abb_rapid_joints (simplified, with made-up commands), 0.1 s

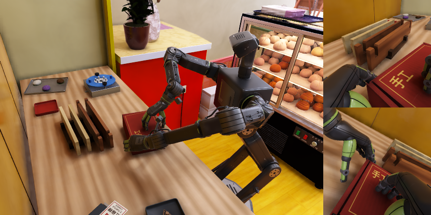R joints 110 16 -107 105 65 -64 94, 493 50 104, 3 14 -99, 99 12 4, 74, tips 15 5 124, 21 92 125, 4 96 125, -13 92 121, -27 92 108. L joints 116 36 -143 85 7 19 144, 586 129 65, -11 -56 -82, -95 31 -8, 96, tips 15 10 124, 21 -102 125, 4 -104 125, -12 -105 122, -28 -102 104. Torso joints 424. Base. Camera 663 1006 820, -18 -83 -52, -98 19 3
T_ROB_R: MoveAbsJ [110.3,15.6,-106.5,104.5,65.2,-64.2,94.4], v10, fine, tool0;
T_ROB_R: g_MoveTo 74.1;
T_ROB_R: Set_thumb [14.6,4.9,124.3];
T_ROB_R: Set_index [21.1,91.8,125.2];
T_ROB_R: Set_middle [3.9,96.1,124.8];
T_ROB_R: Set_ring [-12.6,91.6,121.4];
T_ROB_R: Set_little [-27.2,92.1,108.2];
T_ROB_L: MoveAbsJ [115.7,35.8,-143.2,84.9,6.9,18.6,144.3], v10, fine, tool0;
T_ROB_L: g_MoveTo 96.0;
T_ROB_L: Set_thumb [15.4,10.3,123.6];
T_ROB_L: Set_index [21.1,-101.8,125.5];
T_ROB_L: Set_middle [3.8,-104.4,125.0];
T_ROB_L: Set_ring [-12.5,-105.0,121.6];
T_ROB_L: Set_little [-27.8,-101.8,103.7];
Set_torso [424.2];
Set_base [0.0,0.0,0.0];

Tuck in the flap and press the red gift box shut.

T_ROB_R: MoveAbsJ [109.0,14.7,-105.5,99.6,73.4,-64.2,87.8], v200, fine, tool0;
T_ROB_R: g_MoveTo 70.4;
T_ROB_R: Set_thumb [15.5,4.5,124.3];
T_ROB_R: Set_index [21.0,92.1,125.0];
T_ROB_R: Set_middle [3.3,87.6,124.9];
T_ROB_R: Set_ring [-12.6,92.6,121.4];
T_ROB_R: Set_little [-27.3,93.3,108.1];
T_ROB_L: Set_thumb [15.3,10.6,124.0];
T_ROB_L: Set_index [21.1,-103.8,124.5];
T_ROB_L: Set_middle [3.7,-104.4,125.0];
T_ROB_L: Set_ring [-12.4,-104.5,121.5];
T_ROB_L: Set_little [-28.0,-103.2,103.3];
Set_base [0.0,-0.1,0.0];
